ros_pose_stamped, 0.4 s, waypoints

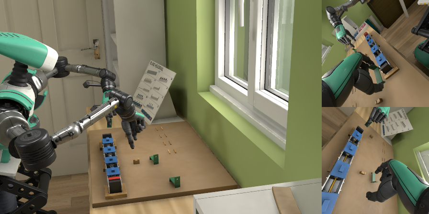R 523 -204 139, 16 -4 -99, 26 97 0, 41, tips 15 9 125, 15 85 126, 6 44 74, -10 40 66, -21 39 59. L 453 115 116, 7 -12 -99, 11 99 -11, 32, tips 15 -14 124, 14 -77 125, 6 -45 63, -10 -43 56, -22 -41 51. Base. Camera 387 -1554 686, 17 94 -30, 98 -19 -4
right_pose: {position: {x: 0.5232, y: -0.2043, z: 0.1388}, orientation: {x: 0.131, y: 0.988, z: -0.009, w: 0.080}}
right_gripper: {position: 0.0408}
right_thumb: {thumb_x: 0.0151, thumb_y: 0.0086, thumb_z: 0.1245}
right_index: {index_x: 0.0147, index_y: 0.0849, index_z: 0.1256}
right_middle: {middle_x: 0.0061, middle_y: 0.0439, middle_z: 0.0738}
right_ring: {ring_x: -0.0098, ring_y: 0.0404, ring_z: 0.0660}
right_little: {little_x: -0.0214, little_y: 0.0394, little_z: 0.0593}
left_pose: {position: {x: 0.4530, y: 0.1151, z: 0.1156}, orientation: {x: 0.051, y: 0.996, z: -0.059, w: 0.037}}
left_gripper: {position: 0.0316}
left_thumb: {thumb_x: 0.0148, thumb_y: -0.0142, thumb_z: 0.1243}
left_index: {index_x: 0.0145, index_y: -0.0767, index_z: 0.1253}
left_middle: {middle_x: 0.0062, middle_y: -0.0451, middle_z: 0.0625}
left_ring: {ring_x: -0.0104, ring_y: -0.0431, ring_z: 0.0556}
left_little: {little_x: -0.0220, little_y: -0.0414, little_z: 0.0508}
base: {forward: 0.0000, left: 0.0000, turn_left: 0.000}

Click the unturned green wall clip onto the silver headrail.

right_pose: {position: {x: 0.5231, y: -0.2045, z: 0.1389}, orientation: {x: 0.131, y: 0.988, z: -0.009, w: 0.081}}
right_gripper: {position: 0.0406}
right_thumb: {thumb_x: 0.0151, thumb_y: 0.0090, thumb_z: 0.1245}
right_index: {index_x: 0.0148, index_y: 0.0851, index_z: 0.1256}
right_middle: {middle_x: 0.0061, middle_y: 0.0440, middle_z: 0.0734}
right_ring: {ring_x: -0.0099, ring_y: 0.0406, ring_z: 0.0656}
right_little: {little_x: -0.0210, little_y: 0.0394, little_z: 0.0594}
left_pose: {position: {x: 0.4581, y: 0.0695, z: 0.1154}, orientation: {x: -0.212, y: 0.976, z: -0.039, w: 0.041}}
left_gripper: {position: 0.0166}
left_thumb: {thumb_x: 0.0159, thumb_y: -0.0356, thumb_z: 0.1204}
left_index: {index_x: 0.0170, index_y: -0.0555, index_z: 0.1207}
left_middle: {middle_x: 0.0062, middle_y: -0.0443, middle_z: 0.0632}
left_ring: {ring_x: -0.0102, ring_y: -0.0426, ring_z: 0.0557}
left_little: {little_x: -0.0214, little_y: -0.0411, little_z: 0.0514}
